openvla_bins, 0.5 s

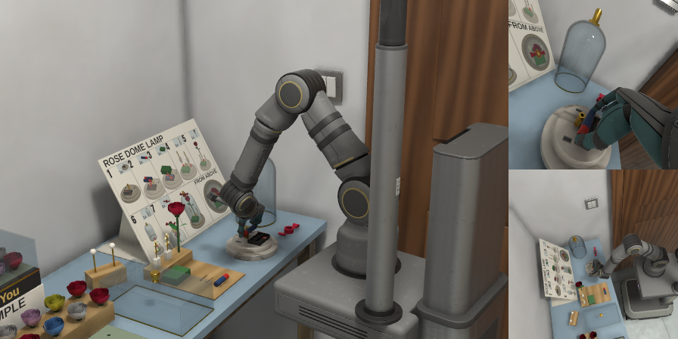R -14 155 1872, -16 77 62, 64 -40 65, 30, tips 13 10 104, 12 67 105, 5 37 54. Base. Camera 867, -2 -94 -35

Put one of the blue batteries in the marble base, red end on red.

141 128 130 111 99 131 48 128 128 128 128 128 128 128 129 127 128 128 128
